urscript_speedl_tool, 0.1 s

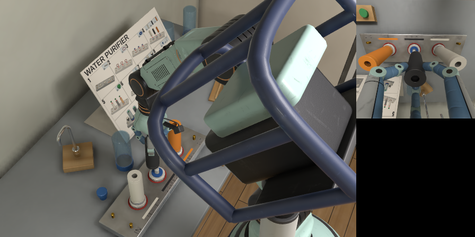R -80 993 782, -1 100 -1, -86 -2 -51, 35, tips 0 -26 146, 22 12 146, -22 13 146. Base. Camera 1189, 0 75 66, 100 0 0

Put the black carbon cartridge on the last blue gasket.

speedl(in_tool([0.003, -0.010, 0.009, 0.00, 0.00, 0.00]), a=5)
rq_move(218)
set_thumb([0.000, 0.000, 0.000])
set_index([0.000, 0.000, 0.000])
set_middle([0.000, 0.000, 0.000])
set_base([0.000, 0.000, 0.00])
